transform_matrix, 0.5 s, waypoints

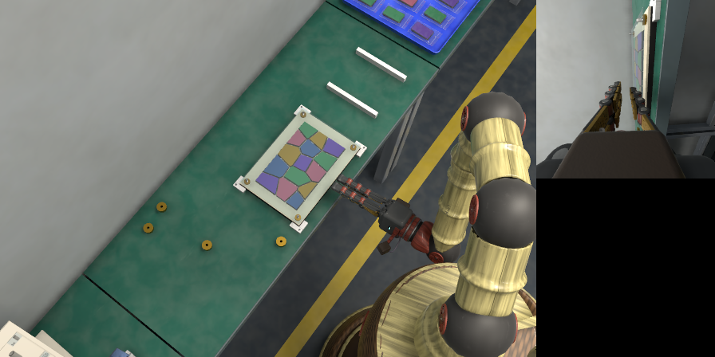R 365 -282 63, 98 -20 -4, -3 3 -100, 17. Base. Camera 261 308 1520, 18 -34 -92, -92 -40 -3
matrix: -0.201 -0.032 0.979 0.365 -0.980 0.026 -0.200 -0.282 -0.019 -0.999 -0.037 0.063; gripper: 0.017
base: 0.000 0.000 0.000

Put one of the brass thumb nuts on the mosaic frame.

matrix: 0.448 -0.262 0.855 0.401 -0.857 0.146 0.494 -0.190 -0.254 -0.954 -0.160 0.113; gripper: 0.037
base: 0.000 0.001 0.000
